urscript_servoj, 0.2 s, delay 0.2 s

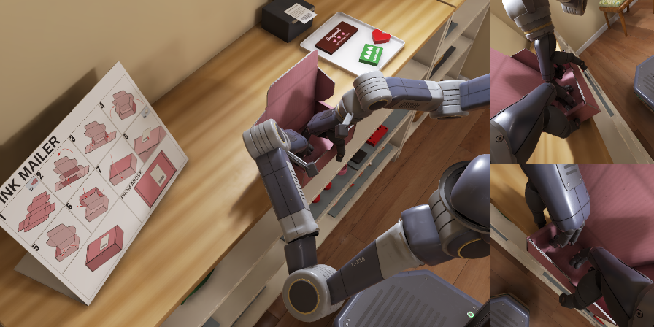R joints 12 42 -62 100 22 -98 49, 437 8 825, -21 0 -98, 97 17 -20, 63, tips 15 8 124, 24 85 125, 7 86 125, -10 41 66, -21 39 60. L joints 42 48 -63 90 74 -86 -57, 472 109 839, 9 0 -100, -3 100 -1, 17, tips 15 -32 124, 24 -64 125, 6 -65 125, -10 -41 60, -21 -40 54. Torso joints 515. Base. Camera 82 767 1816, 38 -48 -79, -77 -63 1
servoj([0.2125, 0.7332, -1.0884, 1.7453, 0.3799, -1.7156, 0.8511]) # right
rq_move(88) # right
set_thumb([0.015, 0.008, 0.124]) # right
set_index([0.024, 0.085, 0.125]) # right
set_middle([0.007, 0.086, 0.125]) # right
set_ring([-0.010, 0.041, 0.066]) # right
set_little([-0.021, 0.039, 0.060]) # right
servoj([0.7369, 0.8463, -1.0962, 1.5719, 1.2974, -1.4945, -0.9881]) # left
rq_move(209) # left
set_thumb([0.015, -0.032, 0.124]) # left
set_index([0.024, -0.064, 0.125]) # left
set_middle([0.006, -0.065, 0.125]) # left
set_ring([-0.010, -0.041, 0.060]) # left
set_little([-0.021, -0.040, 0.054]) # left
set_torso([0.515])
set_base([0.000, 0.000, 0.0000])

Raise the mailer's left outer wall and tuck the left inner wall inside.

servoj([0.2117, 0.7134, -1.0867, 1.7098, 0.4228, -1.7257, 0.8432]) # right
rq_move(97) # right
set_index([0.024, 0.086, 0.125]) # right
set_middle([0.006, 0.079, 0.128]) # right
servoj([0.7552, 0.8322, -1.0762, 1.5517, 1.3330, -1.4947, -1.0370]) # left
rq_move(252) # left
set_thumb([0.017, -0.048, 0.119]) # left
set_index([0.022, -0.054, 0.122]) # left
set_middle([0.006, -0.055, 0.122]) # left
set_little([-0.021, -0.041, 0.054]) # left
set_torso([0.514])
set_base([0.000, 0.000, -0.0002])
